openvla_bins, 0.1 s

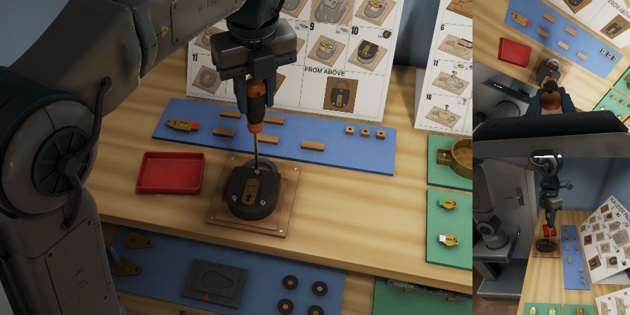R 29 -87 759, 5 66 75, 95 -27 17, 31. Camera 1584, -6 -66 -75

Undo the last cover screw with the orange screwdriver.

128 130 129 128 128 129 0
